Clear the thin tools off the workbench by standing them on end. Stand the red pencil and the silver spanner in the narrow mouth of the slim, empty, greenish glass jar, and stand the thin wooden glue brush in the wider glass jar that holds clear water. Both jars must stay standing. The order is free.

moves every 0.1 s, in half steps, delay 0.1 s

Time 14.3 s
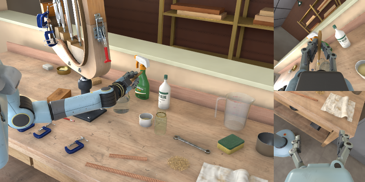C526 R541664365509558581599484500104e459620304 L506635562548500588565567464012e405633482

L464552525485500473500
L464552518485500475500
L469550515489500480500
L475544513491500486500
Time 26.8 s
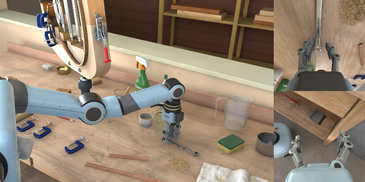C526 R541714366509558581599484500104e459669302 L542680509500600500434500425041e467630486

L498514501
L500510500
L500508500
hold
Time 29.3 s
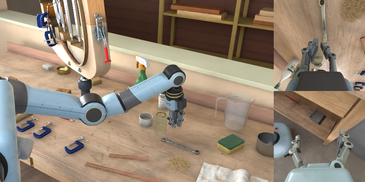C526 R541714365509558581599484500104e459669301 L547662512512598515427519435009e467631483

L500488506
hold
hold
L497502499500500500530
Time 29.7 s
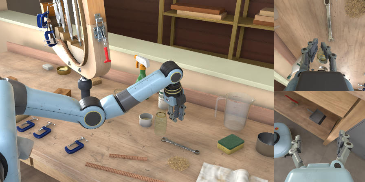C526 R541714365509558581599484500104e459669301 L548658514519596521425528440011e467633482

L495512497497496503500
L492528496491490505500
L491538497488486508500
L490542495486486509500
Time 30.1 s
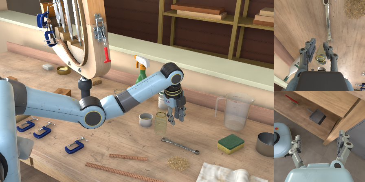C526 R541714365509558581599484500104e459669301 L547661513516597519426524437033e467633482

L489542493486486509500
L489542493486486509500
L489542493488486508500
L489542493488486508500
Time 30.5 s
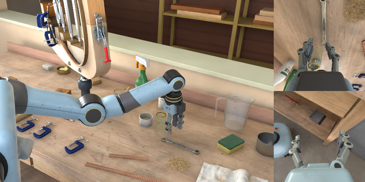C526 R541714365509558581599484500104e459669301 L545670512507599510432512428041e467631484

L490540495488486508500
L490538495487488506500
L494530496
L497520499498498501500
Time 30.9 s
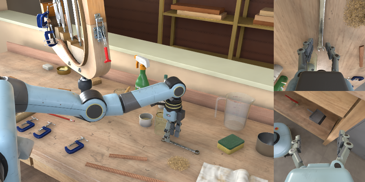C526 R541714365509558581599484500104e459669301 L543679511501600501439501420041e467628486

L500514500
L500512500
hold
hold
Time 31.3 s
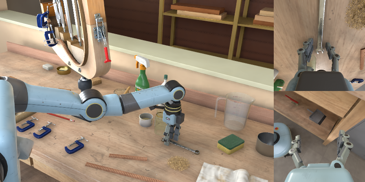C526 R541714365509558581599484500104e459669301 L543682510500600500440500420041e467628487

L500508500500500500490
L498508501500500500490
L498510501500500500490
L501510502501500502490
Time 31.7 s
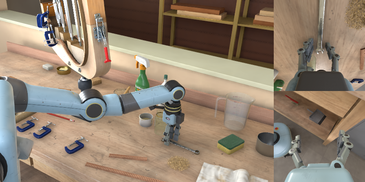C526 R541714365509558581599484500104e459669302 L543682510500600500440500420036e467628487

L501510502501500502490
L498510501500500500488
hold
hold
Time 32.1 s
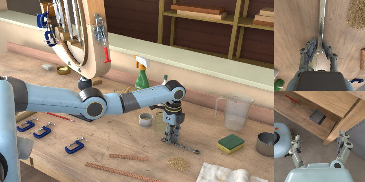C526 R541714365509558581599484500104e459669302 L543682511500600500440500420021e467627487

hold
hold
L498510501501500502494
hold
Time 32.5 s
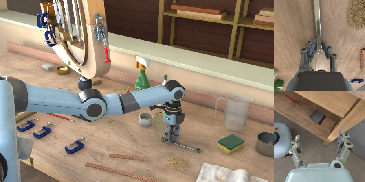C526 R541714365509557581599484500104e459669302 L543682511500600500440500420020e467628487

hold
L498482501
L500452500502502499490
L511424503508508493500
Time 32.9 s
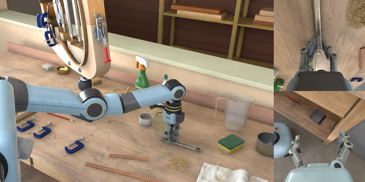C526 R541714365509558581599484500104e459669301 L543682511500600500440500420020e467627487

L520416504515516489500
L524422509520520485500
L521436514523520482500
L513448521525520481500
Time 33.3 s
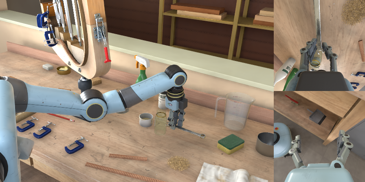C526 R541714365509558581599484500104e459669301 L547663512510599512432516428019e468627484

L509450527526520483500
L503450533527520485500
L496450537527520485500
L491452537528518484500
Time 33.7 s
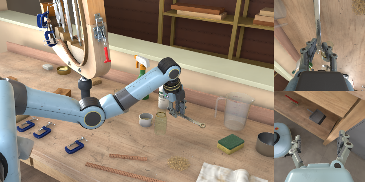C526 R541714365509558581599484500104e459669301 L549652518526592528426537445019e466634482

L488450534528516484500
L484450528528516484500
L483450525529516486500
L482452521529514486500
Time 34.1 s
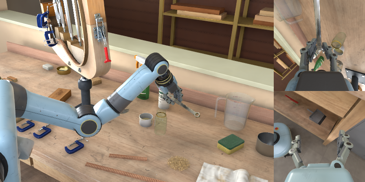C526 R541714365509558581599484500104e459669301 L546641525541581542425556465019e463642482

L480452517529512486500
L479458513525510487500
L482464510522508491500
L485470507518508492500
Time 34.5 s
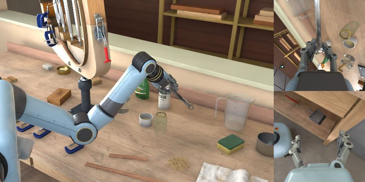C526 R541714365509558581599484500104e459669301 L542631529553566553429569484019e459649480

L489476504515506493500
L492488503
hold
hold
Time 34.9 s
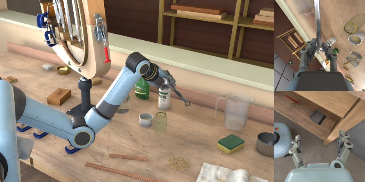C526 R541714365509558581599484500104e459669301 L540628530557560556432573493019e457652479

hold
R500496500 L500500500
R500494500
R500490500e500490500 Le495496497
R498486501e499486503 Le491494497
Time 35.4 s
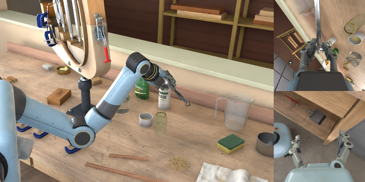C526 R541713366509558581599484500104e459669301 L540628530557560556432572492019e457652479

R498484501e499484503 Le491492497
R500482500e499482503 Le489492497
R500478500e501478502 Le488490496
R499474498e499476503 Le488488496
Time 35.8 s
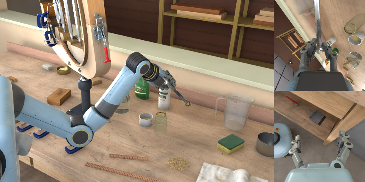C526 R541710366509557581599484500104e459665302 L540628530557560556432573492019e455650479

R497472499e498472501 L498502501e485488494
R500468500e499470503 Le484484495
R500466500e499468503 Le484482495
R500464500e499466503 Le483480493
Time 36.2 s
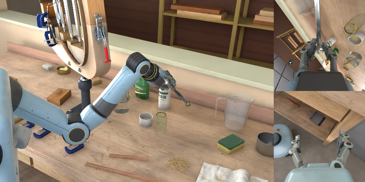C526 R541704366509557581599484500104e459659302 L540628530557560556432572492019e452647478

R498462501e499462503 Le481480494
R498460501e499460503 Le481478494
R499460498e499460503 Le481476494
R500458500e500460500 Le481476494
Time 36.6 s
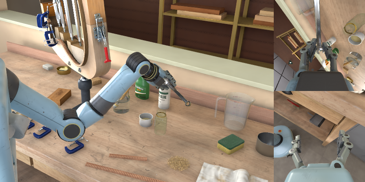C526 R541695366509558581599484500104e459651303 L540628530557560556432572492019e448642476

R500454500e500460500 Le481476494
R498454501e499458498 Le483474493
R498454501e499458498 Le483474493
R500454500e500458500 Le484474495
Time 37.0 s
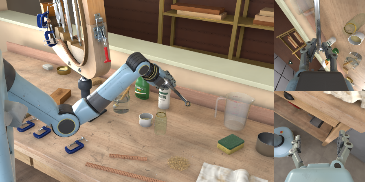C526 R541686365509558581599484500104e459642302 L540628530557560557432573492019e445637475

R500456500e500458500 Le484474495
R500458500e500460500 Le484472495
R498458501e500460500 Le484472495
R498458501e500460500 Le485472494
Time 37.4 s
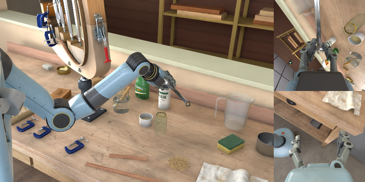C526 R541676366509558581599484500104e459633302 L540628530557560556431572492019e441631474

R500460500e500460500 Le486472496
R500462500e501462502 Le486472496
R500460500e500460500 Le486470496
R498460501e500460500 Le486470496
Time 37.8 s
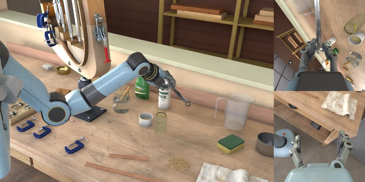C526 R541667366509558581599484500104e459624303 L540628530557560556432573492019e438624473

R497462499e499460503 Le489468497
R497464499e499460504 Le489468497
R500466500e499462504 L497498499e489466497
R500470500e500464506 Le489468497
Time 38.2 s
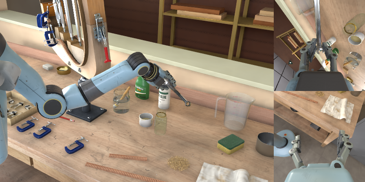C526 R541659365509558581599484500104e459616303 L540628530557560556432573492019e436617473

R500472500e501470504 Le491474499
R500474500e500474500 Le494478500
R500476500e500478500 Le496482499
R498480501e500482500 L500496500e496484499
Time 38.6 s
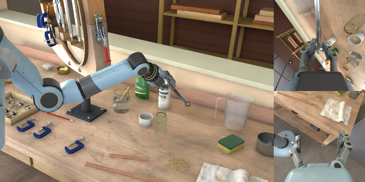C526 R541654365509558581599484500104e459609304 L540628530557560556432573492019e434611472

R498484501e499486498 Le498488501
R499488498e500488500
R499490498e500490500
hold
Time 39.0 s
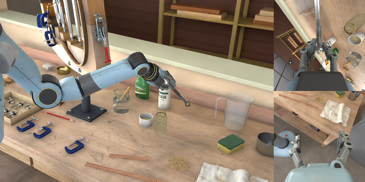C526 R541650365509558581599484500104e459605304 L540628530557560556432572492019e433608472

hold
hold
hold
L498492501509506503500
L497486503517510507500
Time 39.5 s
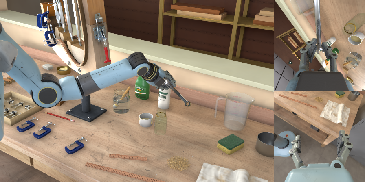C526 R541649365509558581599484500104e459605304 L540628530557560556432572492019e433607472

L497484503524512509500
L497482503529514511500
R500498500 L497480503532516513500
L497480503532516513500
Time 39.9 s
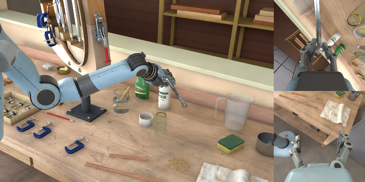C526 R541649365509558581599484500104e459605304 L539625531558554561427567511019e432608470

L497480505532516513500
L497480505532516513500
L497480503532516515500
L496480501532516513500
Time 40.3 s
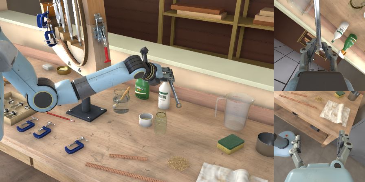C526 R541649365509558581599484500104e459605304 L539621532561545565424556532019e430610469

L497478503532516513500
L497480503532516513500
L497482503532516513500
L499482503532514513500
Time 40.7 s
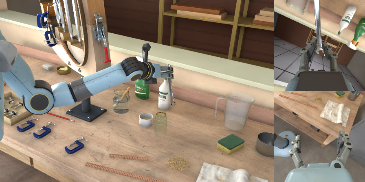C526 R541649365509558581599484500104e459605304 L538617532565535568424535555019e427612468

L498482501532514513500
L498484501532516513500
L498488501532516513500
L498494501531514511500
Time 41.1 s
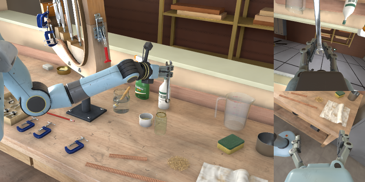C526 R541649365509558581599484500104e459605304 L538613533570525567429512570019e424613468

L495508497527512510500
L494522496522510510500
L496532495512506504500
L495538497
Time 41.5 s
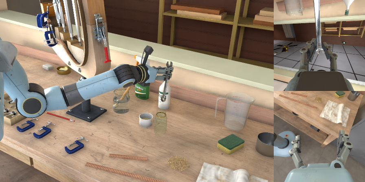C526 R541649365509558581599484500104e459605304 L538615532574517565436491576019e421615469

L496526499
L497508499
hold
hold
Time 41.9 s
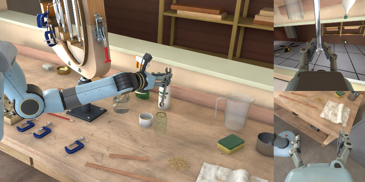C526 R541649366509558581599484500104e459605304 L537620532575516564437490577019e419616469

L500498500
hold
hold
L500496500
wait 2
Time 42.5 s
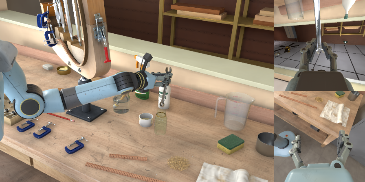C526 R541649365509558581599484500104e459605304 L537620532575516564436490577019e420616468

hold
L498510501
L500524500499498498500
L498540501497498499500
L497552499
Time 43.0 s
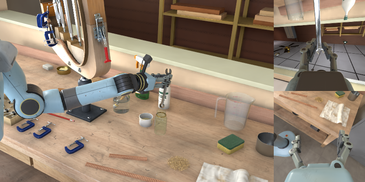C526 R541649365509558581599484500104e459605304 L537622532575516565436491576019e420616468

L494564496
L492568494
L492566494
L492560494
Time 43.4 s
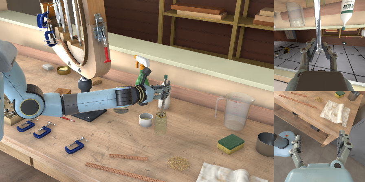C526 R541649365509558581599484500104e459605304 L536636531574517565436491576019e419616468

L494550494
L496540495
L497530497
L497524499500500500523
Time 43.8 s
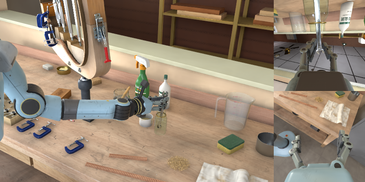C526 R541649365509558581599484500104e459605304 L535647530574517565436491576019e420615469

L497514499
hold
hold
hold
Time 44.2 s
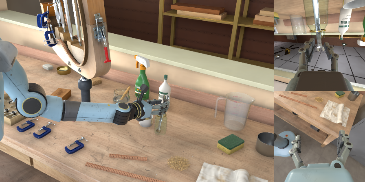C526 R541649365509558581599484500104e459605304 L535650530574517565436491576038e421615469

hold
hold
hold
L480492484
L457484466
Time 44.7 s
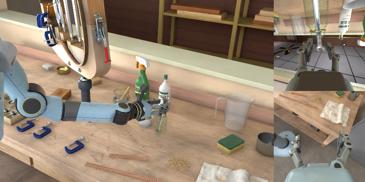C526 R541649365509558581599484500104e459605304 L535650530574517565436491576043e421615469

L434482461496498499500
L418486470491496497500
L406506489484492497500
L401528508478486497500
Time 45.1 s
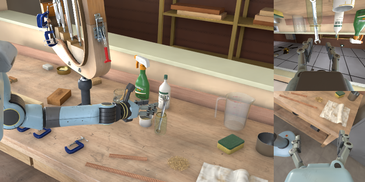C526 R541649365509557581599484500104e459605304 L519648522573520565434496575043e406621461

L400540516473482496500
L401544518472480497482
L401546520472480497500
L402548522470480497500
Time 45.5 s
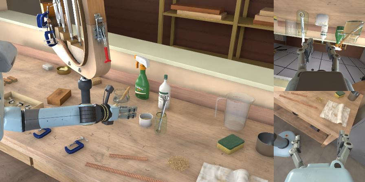C526 R541649365509557581599484500104e459605304 L498656526565532569425512565039e389623459

L403548524470480497500
L407546525470478497500
L413538529470478497500
L418530533470478499500
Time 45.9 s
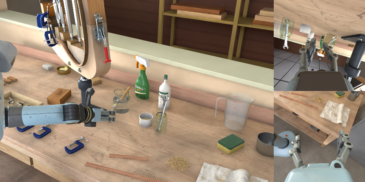C526 R541649365509557581599484500104e459605304 L477667530556547568417527549024e374623463

L424522538470476499500
L429516540470476499500
L434512541471478501500
L437510540471478501500
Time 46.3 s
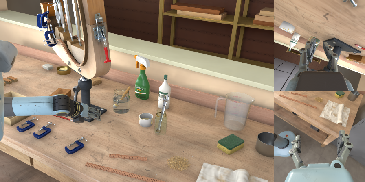C526 R541649365509557581599484500104e459605304 L461671539545562564411537527025e363619474

L441508537471476501500
L442508534472474503500
L443508532472474503500
L447506530473474503500
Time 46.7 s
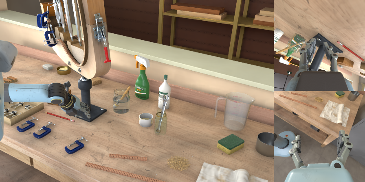C526 R541649365509557581599484500104e459605304 L448673546533576556408539502024e356613489

L450506527473474503500
L451506525474474504500
L453504524476474504500
L458504525476472504500
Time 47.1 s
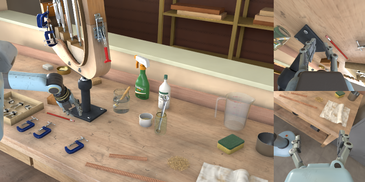C526 R541649365509558581599484500104e459605304 L437675552522586545409535477025e352605502

L460502524476472504500
L460498526478472503500
L460496524478470503500
L459496522477470501500
